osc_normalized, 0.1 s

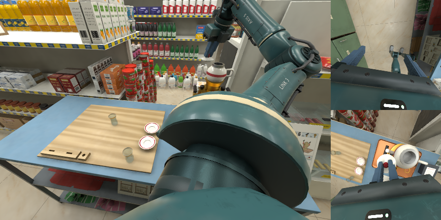R 173 -730 1234, 26 -22 -94, -66 -75 -1, 14. L 452 369 1133, 0 0 -100, 0 -100 0, 110. Base. Head -63 38. Camera 69 -77 1389, 36 -70 -62, -89 -46 0

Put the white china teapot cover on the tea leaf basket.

[-0.085, -0.096, 0.032, 0.000, 0.000, 0.000, 0.83, 0.000, 0.000, 0.000, 0.000, 0.000, 0.000, -1.00, 0.000, 0.000, 0.000, 0.000, 0.000]
